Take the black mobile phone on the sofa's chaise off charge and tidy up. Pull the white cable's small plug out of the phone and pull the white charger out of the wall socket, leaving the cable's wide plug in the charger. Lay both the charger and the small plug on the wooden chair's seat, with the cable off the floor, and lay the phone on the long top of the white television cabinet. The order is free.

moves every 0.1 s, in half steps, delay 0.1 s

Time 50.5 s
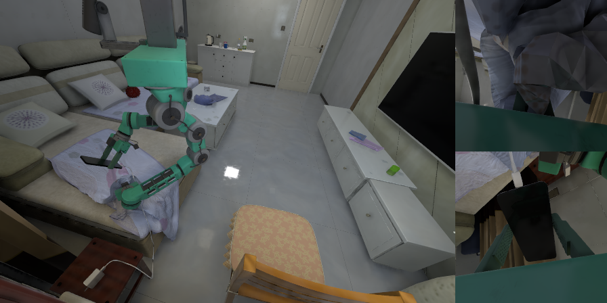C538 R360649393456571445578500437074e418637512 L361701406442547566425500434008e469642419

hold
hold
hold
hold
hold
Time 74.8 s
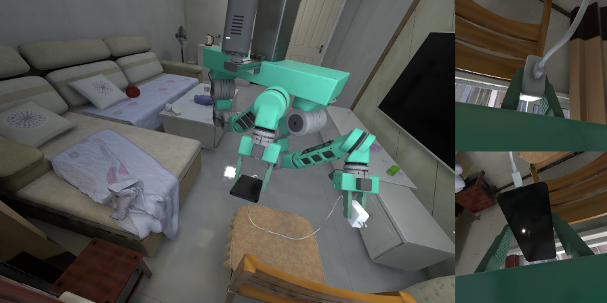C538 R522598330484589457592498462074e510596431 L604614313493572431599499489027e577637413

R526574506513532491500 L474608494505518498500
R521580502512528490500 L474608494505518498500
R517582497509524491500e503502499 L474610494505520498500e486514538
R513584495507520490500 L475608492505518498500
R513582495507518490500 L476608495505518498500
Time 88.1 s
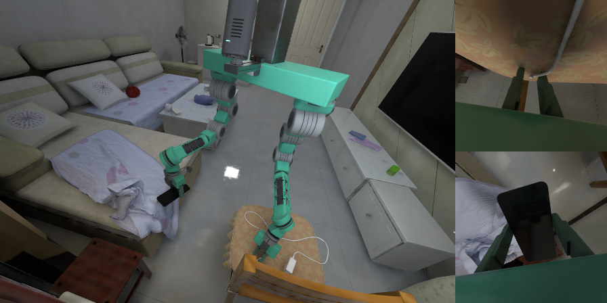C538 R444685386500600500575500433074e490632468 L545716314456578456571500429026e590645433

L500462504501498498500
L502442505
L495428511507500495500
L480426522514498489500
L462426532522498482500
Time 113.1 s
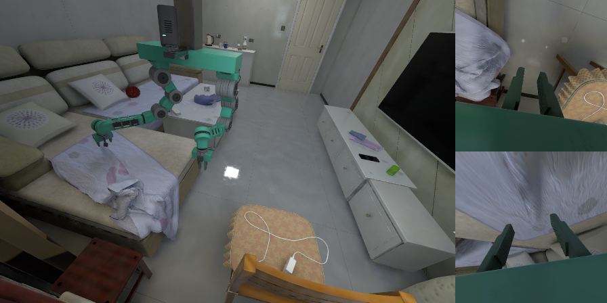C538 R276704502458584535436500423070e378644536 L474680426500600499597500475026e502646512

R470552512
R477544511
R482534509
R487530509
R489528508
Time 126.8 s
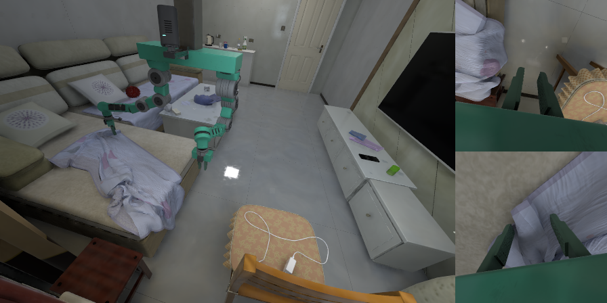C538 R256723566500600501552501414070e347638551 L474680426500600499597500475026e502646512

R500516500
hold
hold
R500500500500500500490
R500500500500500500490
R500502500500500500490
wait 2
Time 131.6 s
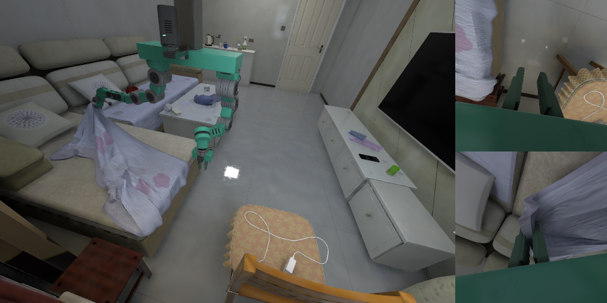C538 R200682611430567525528558423008e334629563 L474680425500600499597500475026e502646512

R446478545506500519500
R463480531505500513500
R480490517503502508500
R492494507
hold
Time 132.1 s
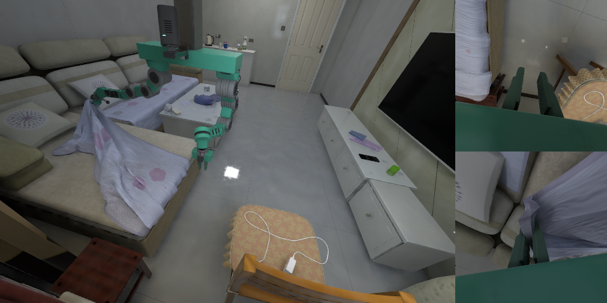C538 R190678619423558527521563425008e325620569 L474680426500600499597500475026e502646512

hold
hold
hold
hold
hold
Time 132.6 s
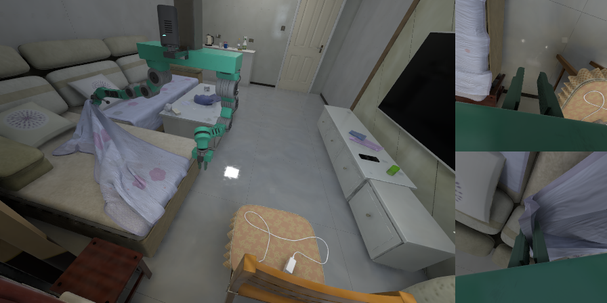C538 R190678619423558527521563425008e325620569 L474680426500600499597500475026e502646512

hold
hold
hold
hold
hold
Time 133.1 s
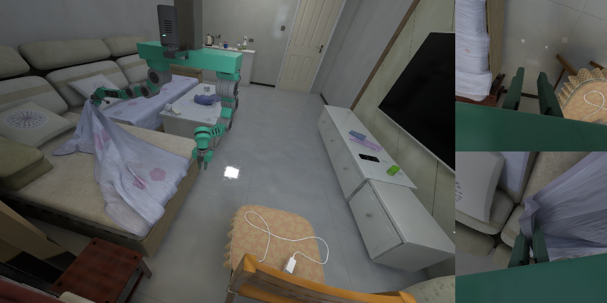C538 R190678619423558527521563425008e325620569 L474680426500600499597500475026e502646512

hold
hold
hold
hold
hold
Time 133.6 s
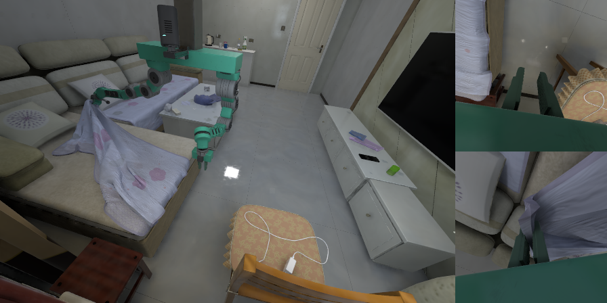C538 R190679619423558527521563425008e325620569 L474680426500600499597500475026e502646512

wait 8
R502508501
R507520499500502500500
R517536497500502496500
R522542495498500495500
R525548495498500495500
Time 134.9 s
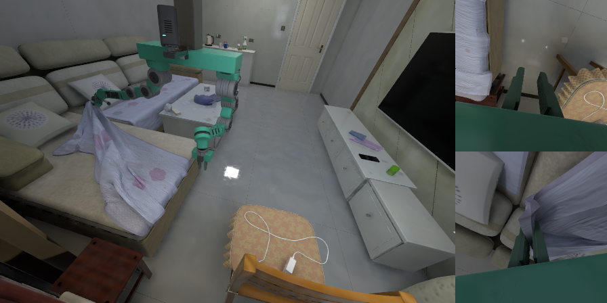C538 R192682619424559527522563425008e326622568 L474680426500600499597500475026e502646512

R525550495498502495500
R526552493498502495500
R526550493499500493500
R526550493499500493500
R528548494497500492500
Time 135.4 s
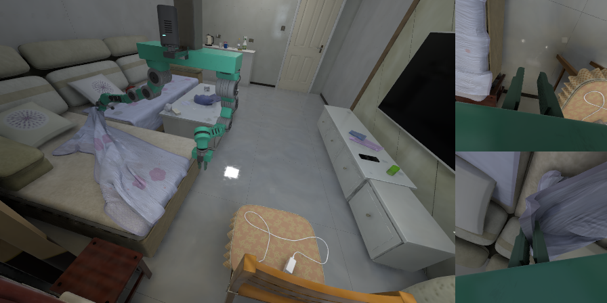C538 R199695617428564526525560424008e329626567 L474680426500600499597500475026e502646512

R528548494496500494500
R525542495496500494500
R526542493497500492500
R526540493497500492500
R529538492495500491500
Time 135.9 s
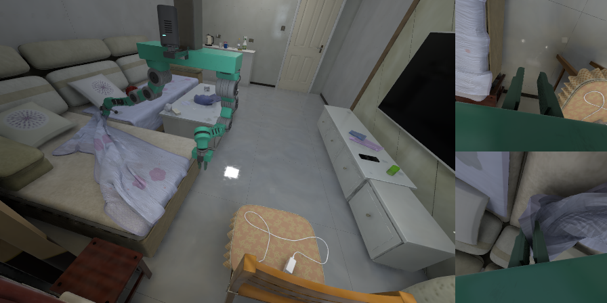C538 R206707615432569525529556422008e331630567 L474680426500600499597500475026e502646512

R529538492496500489500
R529540492496498489500
R526540493495498491500
R523534494495500491500
R520526496
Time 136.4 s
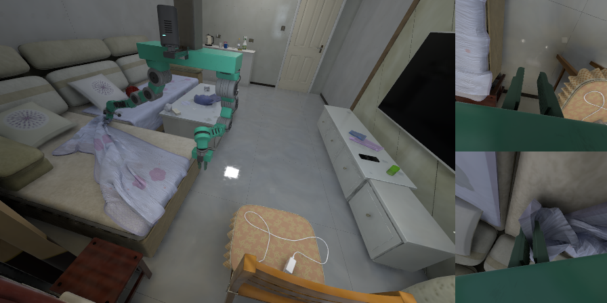C538 R212717614437574523533552421008e333632566 L474680426500600499597500475026e502646512

R511514496497500496500
hold
R500500500500500500500
R500500500
hold
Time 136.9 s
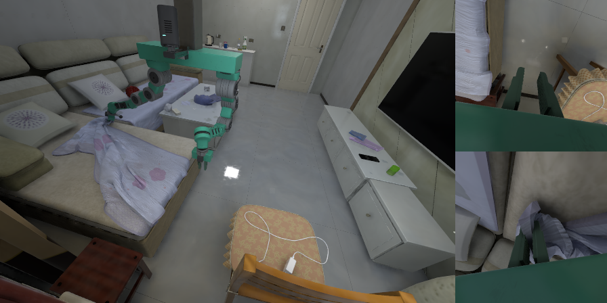C538 R215720613439576523534551421008e333633566 L474680426500600499597500475026e502646512

hold
R501500498498498499537
hold
hold
hold
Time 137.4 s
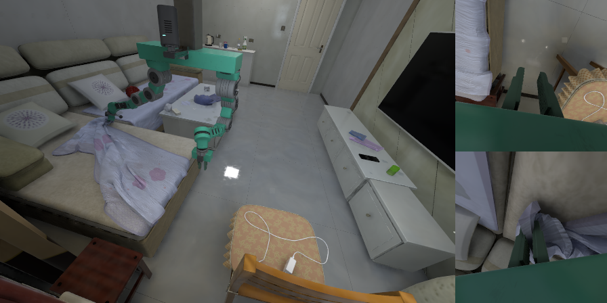C538 R215720613439576522534551421008e334633566 L474680426500600499597500475026e502646512

hold
hold
hold
hold
hold
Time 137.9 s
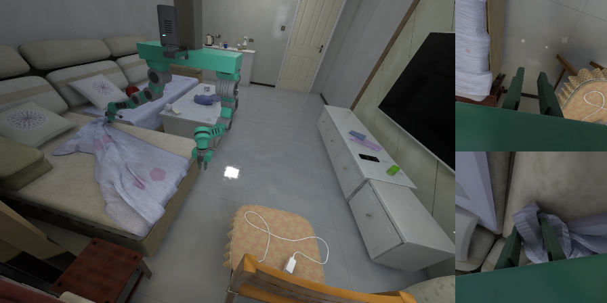C538 R215720613439576522534550421039e334633566 L474680426500600499597500475026e502646512

hold
R503494499
R505482498
R511466496
R519450494
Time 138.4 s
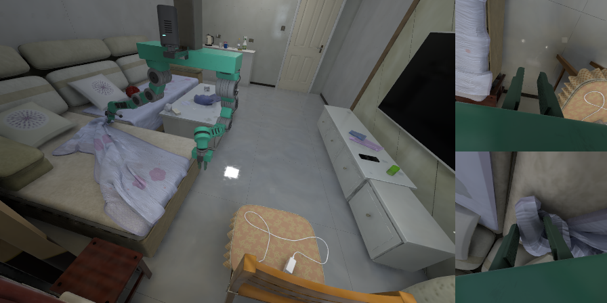C538 R216718613439576522534550421045e335634566 L474680426500600499597500475026e502646512

R524436492
R524432492
R523432489500502500500
R524436483498504499500
R529440468495508497500
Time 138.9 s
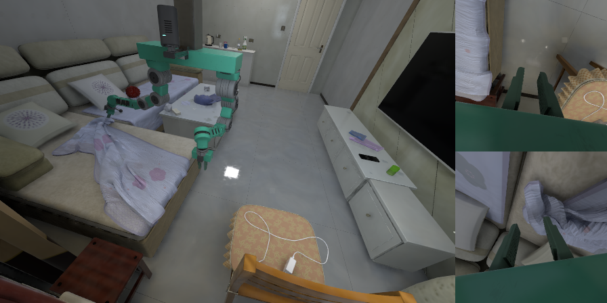C538 R222701610439576522533550420045e346638561 L474680426500600499597500475026e502646512

R535450448488514496500
R540462428482520496500
R544474412478526496500
R545480400475530497500
R544484397476530495500
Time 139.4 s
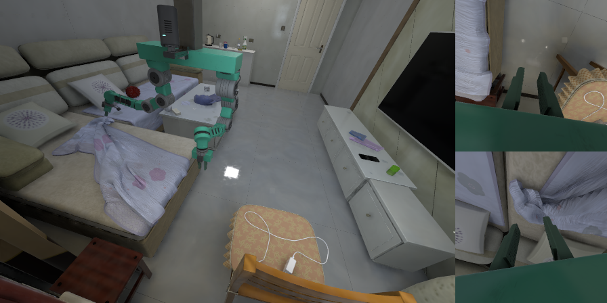C538 R232690594445581521521538410045e356640554 L474680426500600499597500475026e502646512

R544482397474530494500
R544482397474530494500
R544482397473532496500
R544484397473532496500
R545484400476530495500
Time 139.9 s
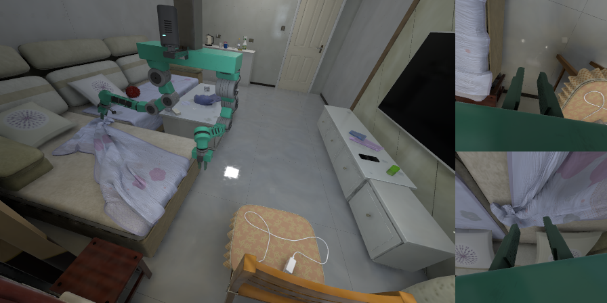C538 R243685567453587516495516401045e366640547 L474680426500600499597500475026e502646512

R542486407476526495500
R533488425480522495500
R522492446487516496500
R511496470492508498500
R504500487
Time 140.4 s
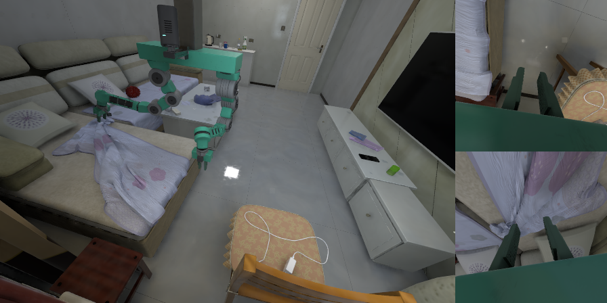C538 R252682549458590511476501403045e372639543 L474680426500600499597500475026e502646512

hold
hold
hold
R495510506499504497500
R490524515498510495500
R481542529496516494500
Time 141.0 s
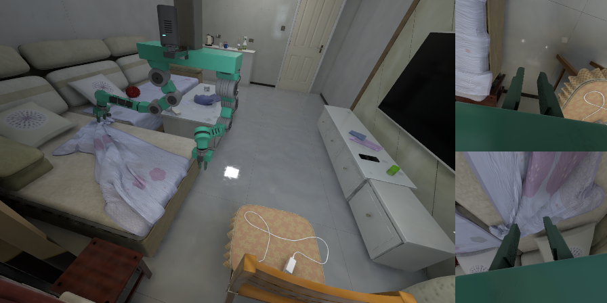C538 R252682548459591510475500403045e371638543 L474680426500600499597500475026e502646512

R475556541497522492500
R472570548496526489500
R469572549495526488500
R469572549494528490500
R472570548495526491500
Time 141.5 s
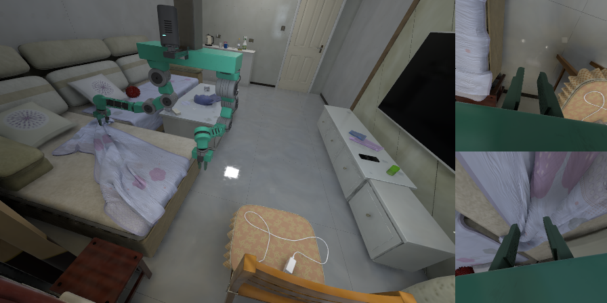C538 R246697558469594514457499410045e360638545 L474680426499600499597500475026e502646512

R476564539495522491500
R480554530496516494500
R486542520499510497500
R490538511
R493536505500502500500
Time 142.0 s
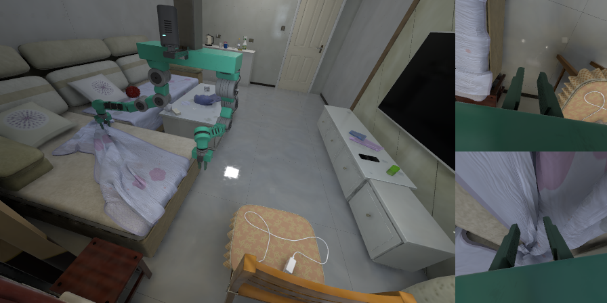C538 R240712568478596515442500419045e346635548 L474680426499600499597500475026e502646512

R493536505
R492536507
R490534506
R493532505
R494526504
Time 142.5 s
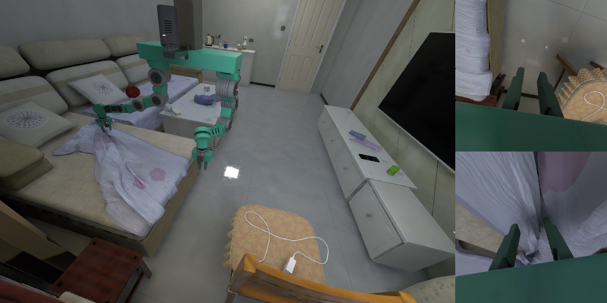C538 R238722569479597515441500419045e342636549 L474680426500600499597500475026e502646512

hold
R499506502
hold
hold
hold
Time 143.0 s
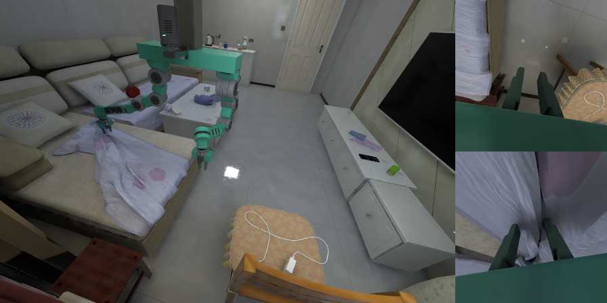C538 R237725569478596515441499419045e340635549 L474680426500600499597500475026e502646512

R501502503500500500460
R501502503500500500460
R499502502503500499460
hold
R502504501501502498460
R504502502500502500500
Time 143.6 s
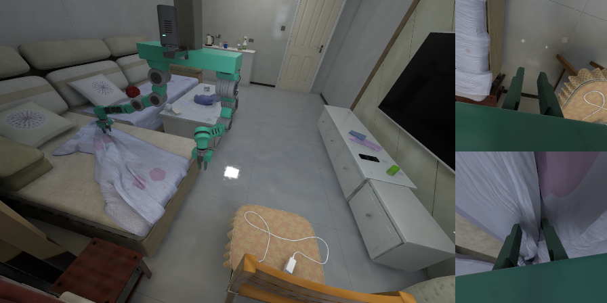C538 R237725569478596515442500419033e340635549 L474680426500600499597500475026e502646512

hold
hold
hold
hold
hold
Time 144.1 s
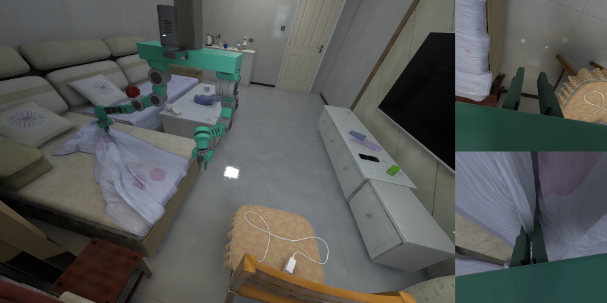C538 R237725570479596515441500419005e340636549 L474680426500600499597500475026e502646512

hold
hold
hold
R497494501
R493480505501498503500
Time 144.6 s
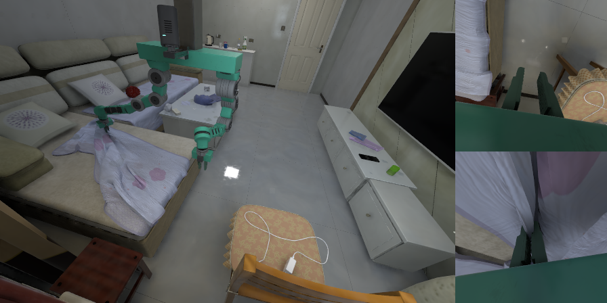C538 R237725570478596515441500419004e340636549 L474680426500600499597500475026e502646512

R484458510501498507500
R478434513503500513500
R471416517503500517500
R468406520503498517500
R463400524502498519500
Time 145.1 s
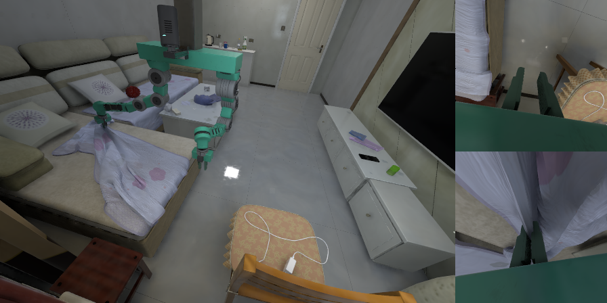C538 R233713572471594516442496419004e344635550 L474680426500600499597500475026e502646512

R461400525502498519500
R461402525504500520500
R461402525504500520500
R457406528504498520500
R451406531503498521500
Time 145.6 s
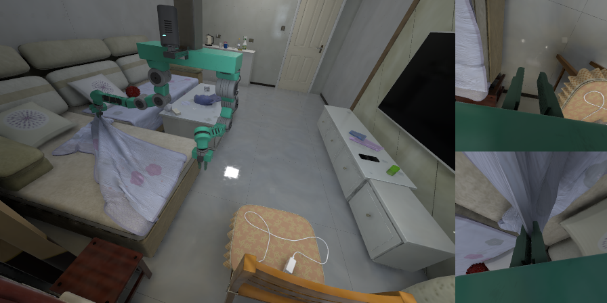C538 R225689577457588518443489418004e346633551 L474680426500600499597500475026e502646512

R446410533505500522500
R442412536505500522500
R442420536505498522500
R444426537505498522500
R443430539506500523500
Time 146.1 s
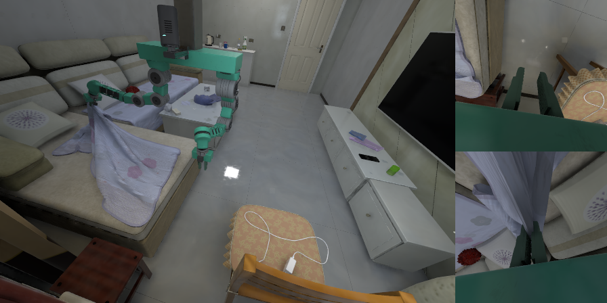C538 R212667586442579521447483417004e341628554 L474680426500600499597500475026e502646512

R438434539507500521500
R436438540507500521500
R432436542506500523500
R431440544506500523500
R434442543506498523500
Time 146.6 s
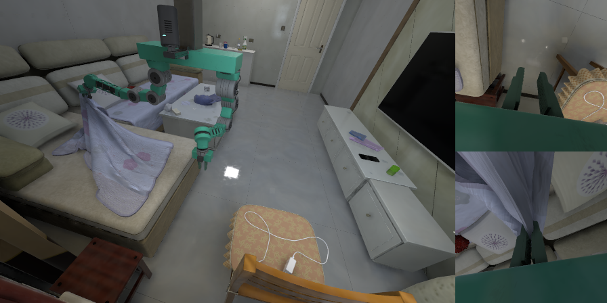C538 R197651595429566525450478416004e333622557 L474680426500600499597500475026e502646512

R434442543506498523500
R434440543506500523500
R432440542507500521500
R433440540507500521500
R444448537506500519500
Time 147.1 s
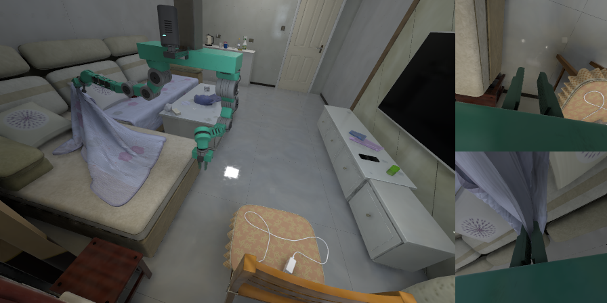C538 R180637606418550528455475414004e323611563 L474680426500600499597500475026e502646512

R460460527504500515500
R477476515502500510500
hold
hold
R497496501
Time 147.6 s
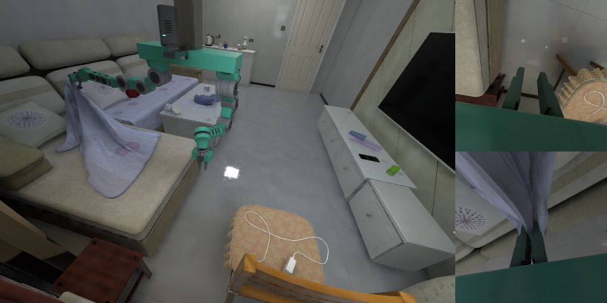C538 R172629612414541530457473414004e316602566 L474680426500600499597500475026e502646512

hold
hold
hold
hold
hold
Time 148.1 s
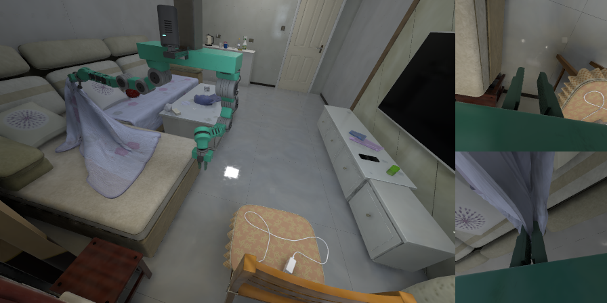C538 R171629612414541530457473414004e316602566 L474680426500600499597500475026e502646512

hold
hold
hold
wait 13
L487502505499504502534
L469504509496510503500
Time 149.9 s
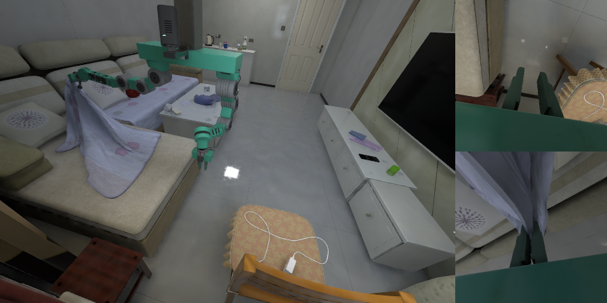C538 R172629612414541530457473414004e316602566 L474680426500600499597500475026e502646512

L443506516496522504500
L420506523493530505500
L401508529492538507500
L393508532492540507500
L390508533491542509500
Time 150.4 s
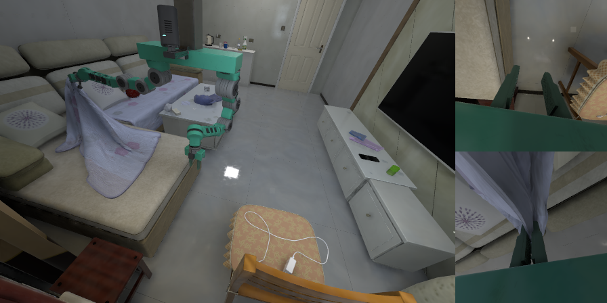C538 R172629612414541530457473414004e316602566 L458681430495600494590502456047e503648513

L387508533491542509500
L388510536491542509500
L387510538490542511500
L390510541492542512500
L393510545492540512500
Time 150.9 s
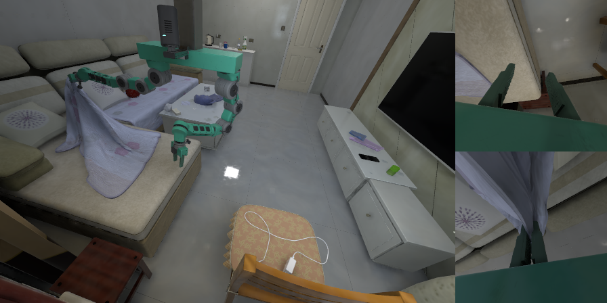C538 R172629612414541530457473414004e316602566 L430684439485598490567502426060e502651511

L395512550494540513500
L396512558494540513500
L398514561496538513500
L401514565497538514500
L406514567496538516500
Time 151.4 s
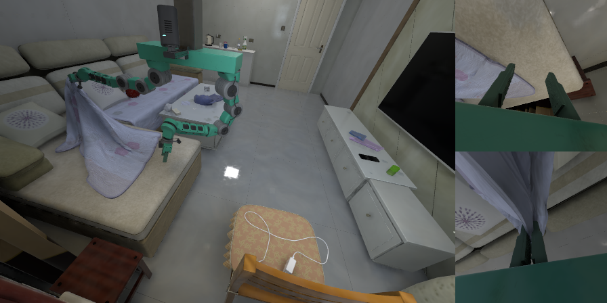C538 R172629612414541530457473414004e316602566 L404687453472596492537502407060e497652508

L408514573498536517500
L411518576501534516500
L411518581501536516500
L413516580500536518500
L413514580500536518500
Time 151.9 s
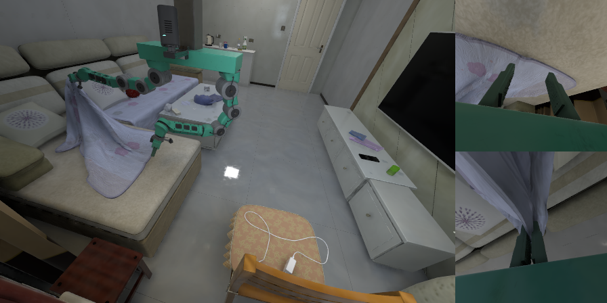C538 R172629612414541530457473414004e316602566 L381691471459591501504504400060e492653507

L413516580501534516500
L413516580499534515500
L418514575499532515500
L429512567500528513500
L449510548502522510500
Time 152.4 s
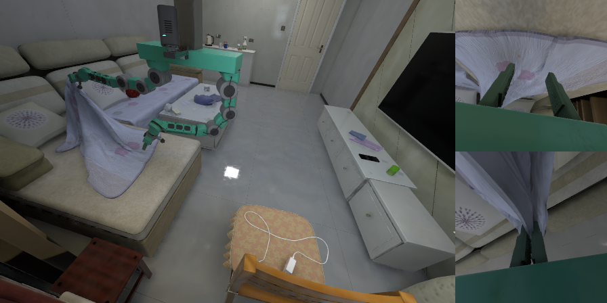C538 R172629612414541530457473414004e316602566 L359695492449585515473501404060e482653506

L467506531501514507500
L485502513
L494500504501502503500
hold
hold
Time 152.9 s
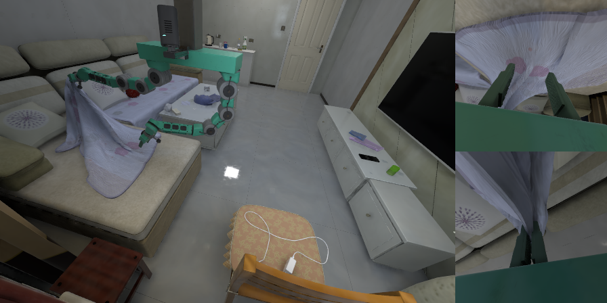C538 R172629612414541530457473414004e316602566 L352696499447582521463500407060e477652506

hold
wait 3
L496500503
hold
hold
hold
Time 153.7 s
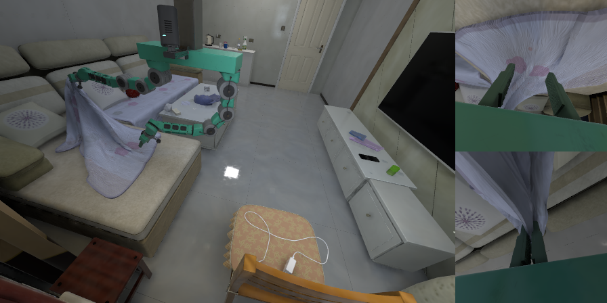C538 R172629612414541530457473414004e316602566 L351697499447582522463500407060e477652506

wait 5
L488506505
L476514508
L455524514501500503500
L442532518501498503500
L436536522501498503500
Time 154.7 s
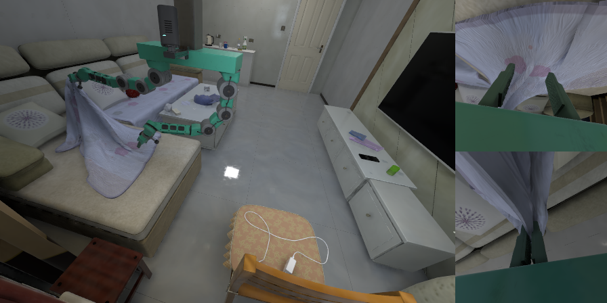C538 R172629612414541530457473414004e316602566 L346700501446581522463500407060e474652506

L434538521502498505500
L434540521
L437540520
L444536519501498503500
L454536515
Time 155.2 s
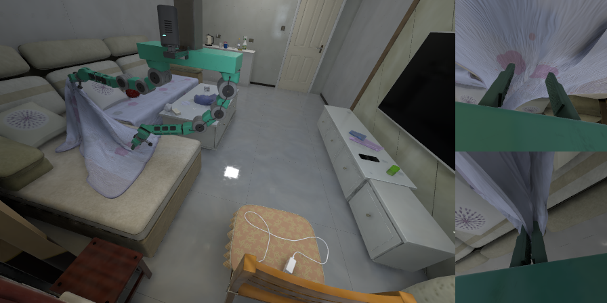C538 R172629612414541530457473414004e316602566 L330710506444580522464500407060e459646505

L470534512501500503500
L478532509
L483534507
L484532505
L484530505
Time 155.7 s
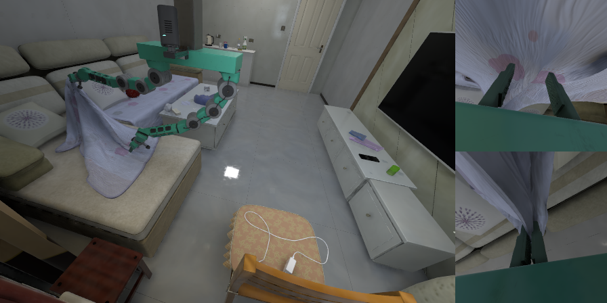C538 R172629612414541530457473414004e316602566 L323719509443579522464500407060e449640505

L487524505
L492514503
hold
L499500502
hold
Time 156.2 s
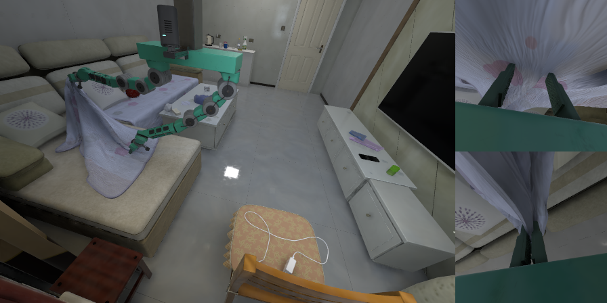C538 R172629612414541530457473414004e316602566 L321724509443579522464500407060e444636505

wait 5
L499500502500500500460
L497500501500500500460
L497500501500500500460
hold
hold
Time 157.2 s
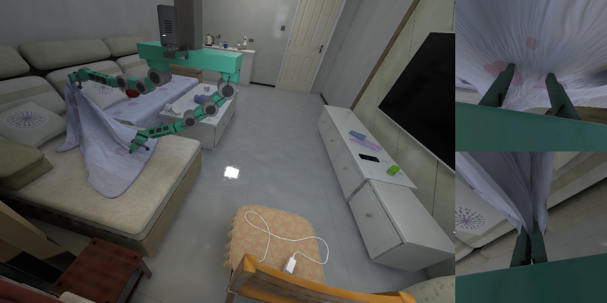C538 R172629612414541530457473414004e316602566 L321724509443579522464500407060e444636505

L499500502500500500460
L499500502500500500460
L497498501500500500460
L497498501500500500467
hold
